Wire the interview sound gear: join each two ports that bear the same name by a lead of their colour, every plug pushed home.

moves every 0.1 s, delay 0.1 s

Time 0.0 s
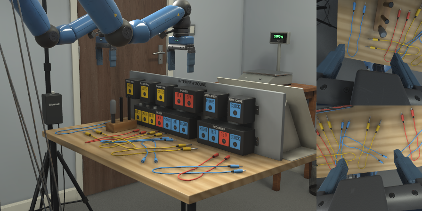C511 R517547677500600500566500425094e462508623 L436550756500600500566500425094e383514700

hold
B501496499
B503486495
R501500499 B505472491
B507458486
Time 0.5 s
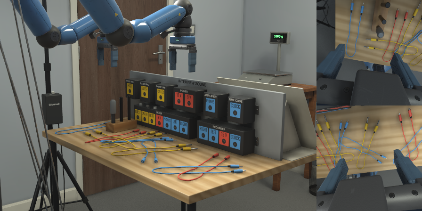C511 R520546674501600500566499425094e464508621 L439550754501600500566499424094e386514699

B509448483
B510443481
B510441481
B510443481
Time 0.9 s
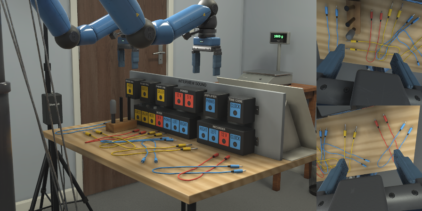C511 R543547650500600500561500421094e481508603 L466550734500600500561500421094e407514684

B509450483
B507459486
B505470490
B503484494
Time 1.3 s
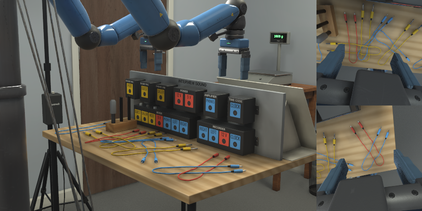C511 R561547628500600500558500418094e498508583 L489550715500600500558500418094e429514667

hold
hold
hold
hold
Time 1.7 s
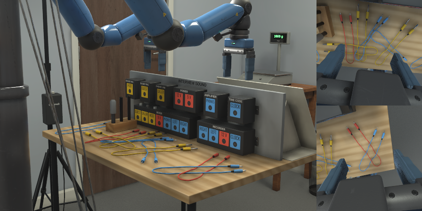C511 R563547626500600500557500418094e501508579 L491550714500600500557500418094e432514664

L501499498
hold
hold
hold
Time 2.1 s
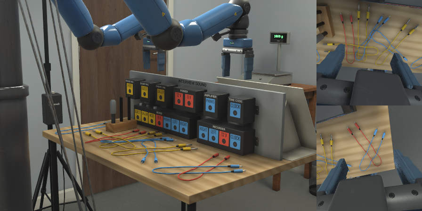C511 R563547626500600500557500418094e501508579 L491550714500600500557500418094e432514665

hold
hold
R499501501 L499501501
R500506499e500507500 L500506499e500507500
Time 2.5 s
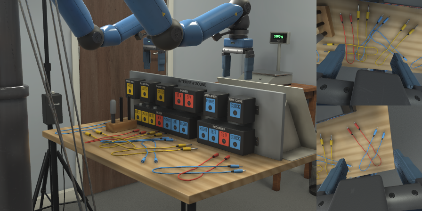C511 R562547626500600500557500418094e501508579 L491550714500600500557500418094e432514664

R501514498e500515500 L501514498e500515500
R501521499e500520500 L501521499e500520500
R500525500e499521500 L500525500e499521499
R499524501e499521499 L499524501e499521499
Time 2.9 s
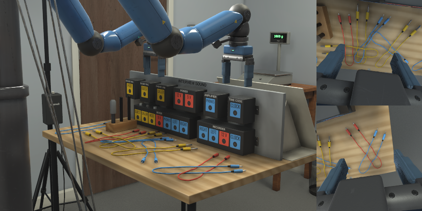C511 R563554626500600500557500418094e501514579 L491557714500600500557500418094e432519664

R499521501e500520500 L499521501e500520500
R500518500e500520500 L500518500e501520500
R500519499e500521500 L500519499e500521500
R500521499e500521500 L500520499e500521500
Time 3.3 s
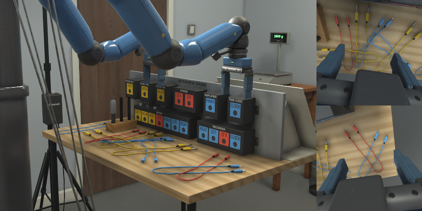C511 R563564626500600500557500418094e501523579 L491567714500600500557500418094e432528664

R500520500e500520500 L500519500e500520500
R500517500e500519500 L500517500e501519501
R500511500e501518501 L500512500e501518501
R500505500
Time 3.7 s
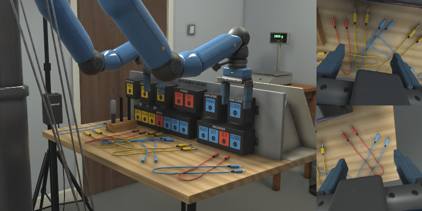C511 R563572626500600500557500418094e501532579 L491575714500600500557500418094e432537664

hold
hold
L499501499
L499501500
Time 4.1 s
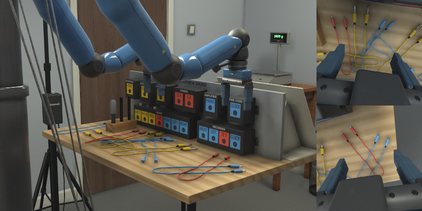C511 R563573626500600500557500418094e501534579 L491575714500600500557500418094e432540664

R500500498 L498501502500500500492
R501500488501498499500 L490500508
R502500475502495498500 L480500515501499499482
R503501461502493497500 L469500523502499498500
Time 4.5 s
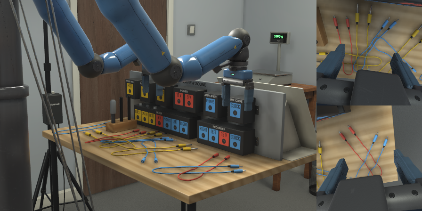C511 R563573622501600501559500419094e501535577 L488576716500600500557500418086e431540665

R504501453503491496500 L462500528502499497493
R504501451503491496500 L460500529502499497500
R505501451503491497500 L460500530502499498500
R505501451503491497500 L460500531502499498500
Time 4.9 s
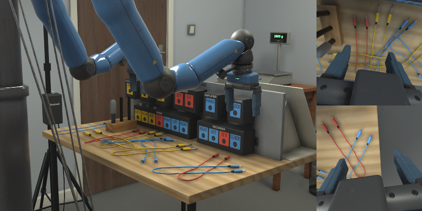C511 R565573602506600506569500428094e496542566 L472576728505600503558500419071e423542667

R505501451503491497500 L461500531502498498500
R505501451503491497500 L461500531502498498500
R505501451503491497500 L460500530502499498500
R504501451503491497500 L460499530502499498500
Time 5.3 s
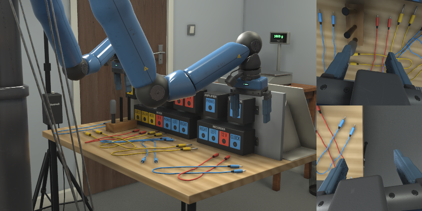C511 R567574581509599513579501438094e491546555 L455576742508600506560500420071e416543671

R504500451503491497489 L460500531502499498500
R504501452504491497500 L460501531502499498500
R504501455504491498460 L461504530502499498500
R504500463503493498460 L464513527502498498500
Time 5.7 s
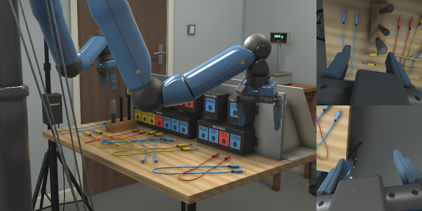C511 R569574559511597520586500450094e489548546 L437576756511599508561499421071e409541677

R503500474502495498460 L469525524
R501500487500498499460 L477536518502499499500
R500500496499500500464 L486544511
L493549505
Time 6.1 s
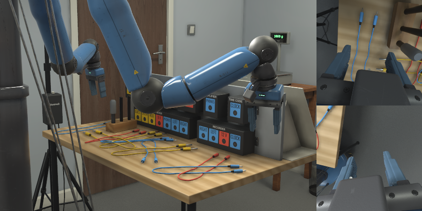C511 R570574550512597523589500455048e489548542 L425589765514599510563499422071e403540681

L498547502
L499538500
L500527500
L500514500
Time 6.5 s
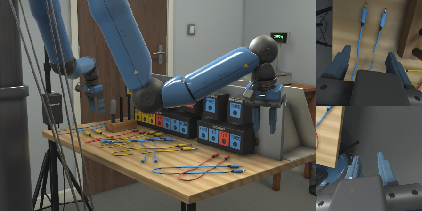C511 R570574550512597523589500455034e489548542 L423607766514599511563500422071e403539682

hold
hold
hold
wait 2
L501500499
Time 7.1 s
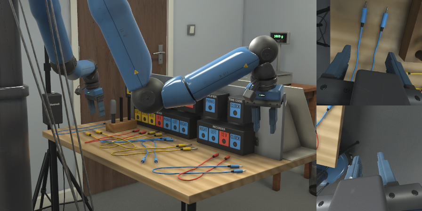C511 R570574550512597523589500455034e489548542 L423609766513598511563500422071e403539682

R501499499
hold
R500500500 L500499500
hold
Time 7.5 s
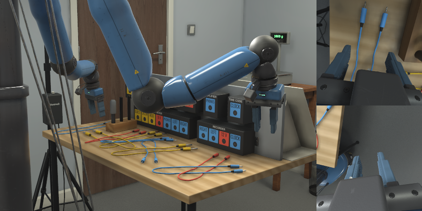C511 R570574549512597523589500455034e489548542 L424609766513598511563500422071e403539682

hold
L501510502500501500500
L502521503500503500500
L502526504500503500500
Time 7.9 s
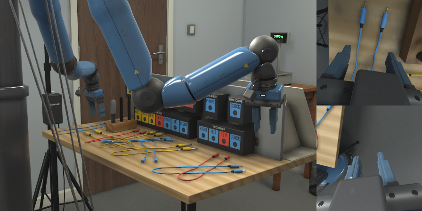C511 R570574550512597523589500455034e489548542 L424612767514599511562500421071e403539683

L502525504500502500500
L501520503
L500514500
L500507499
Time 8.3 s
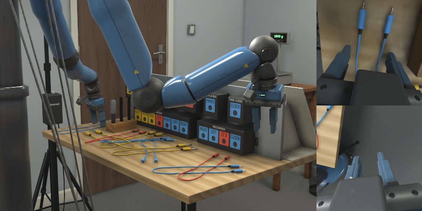C511 R570574550512597523589500455034e489548542 L425622768514599510560500420071e404534689

hold
hold
L500500500500501500460
L500500500500501500460
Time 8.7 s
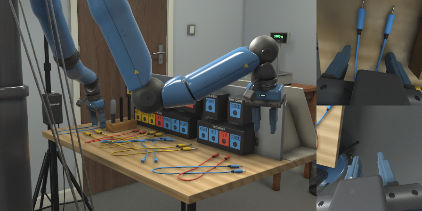C511 R570574550512597523589500455034e489548542 L425624768514599510560500420071e404533690

L500500500500500500460
hold
hold
L499499500500500500460
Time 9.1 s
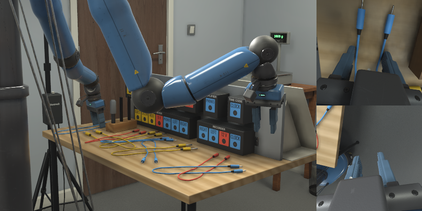C511 R570574550512597523589500455034e489548542 L425624768514599510559500419049e404533690

L499499500500500500490
L500500500500500500490
L500500500500500500490
L500500500500500500490
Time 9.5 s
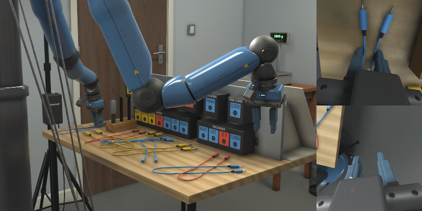C511 R570574550512597523589500455034e489548542 L424624768514599510559500419019e404533690

L500500500500500500490
L500500500500500500490
L500499500500500500490
L500499500500500500490
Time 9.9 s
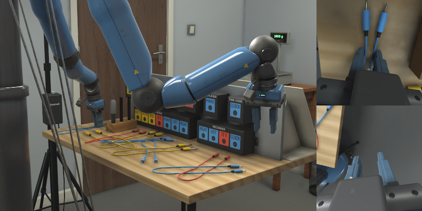C511 R570574550512597523589500455034e489548542 L424624768514599510559500419021e404533690

L500500500500500500491
L500500500500500500494
hold
hold
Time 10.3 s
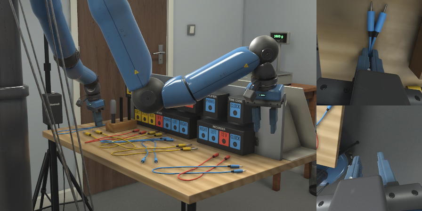C511 R570574550512597523589500455034e489548542 L425624768514599510559500419007e404533690

hold
hold
L498487497498500502500
L495474494496500505500
L493466492496499507500
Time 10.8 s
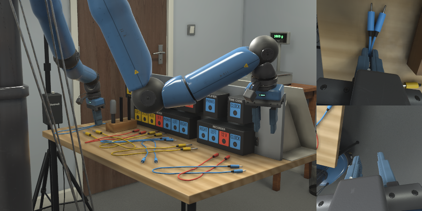C511 R570574550512597523589500455034e489548542 L424620767512599508559500419007e404534689

L492461490495498507500
L490458489495497506500
L488457487496495505500
L486457484498492502500
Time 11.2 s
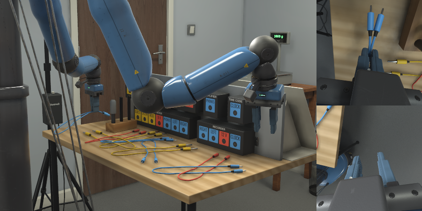C511 R570574550512597523589500455034e489548542 L420603763502600502562500422007e404538684

L484456482501490500500
L483456481505489499500
L483457480508489498500
L486460480511490497500
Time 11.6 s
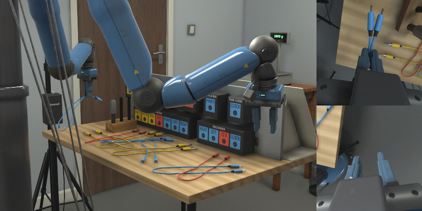C511 R570574550512597523589500455034e489548542 L413583755501600507573504432007e401543676

L491463478513490496500
L502469472512490495500
L513476465510490495500
L523484461508490494500
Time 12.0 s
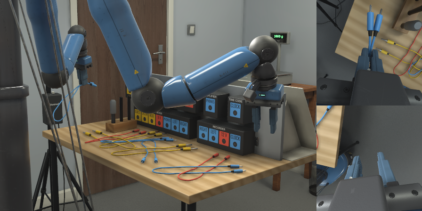C511 R570574550512597523589500455034e489548542 L412568744505597525583510445007e399549662

L529490459505491493500
L532493459503491491500
L533494459502492490500
L533494460502493490500
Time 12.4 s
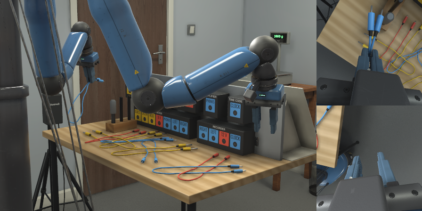C511 R570574550512597523589500455034e489548542 L424564725512593534591503458007e398553644

L535495460501494491500
L538497462499496491500
L540499464498498491500
L542500465496499492500
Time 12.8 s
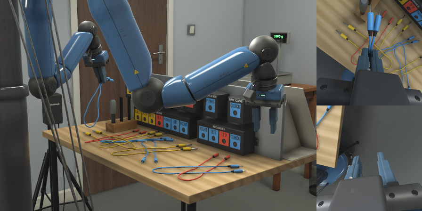C511 R570574550512597523589500455034e489548542 L440562708521591536594492466007e394554632

L544502466495501493500
L545502467495502494500
L545502467494502494500
L544502467494502494500
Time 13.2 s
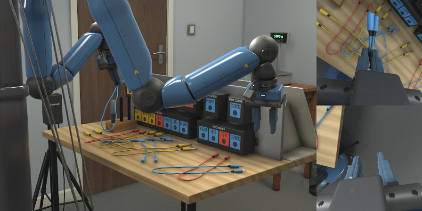C511 R570574550512597523589500455034e489548542 L458562693529591529592481466007e393554631

L544502467494501495500
L544502467494501497500
L544502467493502498500
L544502466493502500500
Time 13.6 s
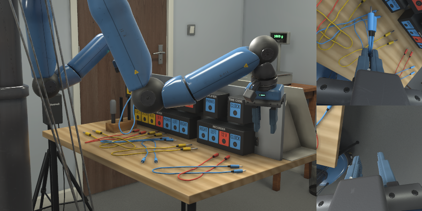C511 R570574550512597523589500455034e489548542 L477563679534591521591474467007e397554634

L543502466493501501500
L541502463493501501500
L537503460493501500500
L532503457494501500500
